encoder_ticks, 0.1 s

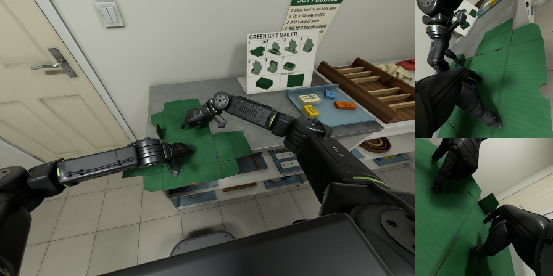R joints 62 31 -72 75 106 -47 -70, 584 -35 32, 24 24 -94, -1 97 24, 38, tips 12 5 104, 13 76 106, 5 37 62, -8 34 56, -18 33 50. L joints 65 38 -90 119 40 -57 45, 430 14 10, -1 -1 -100, -70 71 0, 61, tips 13 10 103, 13 -89 103, 5 -37 62, -8 -34 56, -18 -33 50. Torso joints 711. Base. Head -12 52. Camera 126 -15 534, 60 -13 -79, -21 -98 0
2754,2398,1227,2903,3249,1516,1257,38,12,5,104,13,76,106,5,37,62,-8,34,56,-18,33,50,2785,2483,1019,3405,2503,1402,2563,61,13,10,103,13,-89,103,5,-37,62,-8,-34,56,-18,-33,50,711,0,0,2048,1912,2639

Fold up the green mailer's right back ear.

2784,2448,1236,2973,3249,1501,1291,34,12,8,104,13,72,106,5,37,63,-8,34,56,-18,32,50,2782,2479,1013,3395,2506,1402,2558,46,13,6,104,15,-75,107,5,-37,63,-8,-34,56,-18,-33,50,711,0,0,2048,1912,2639
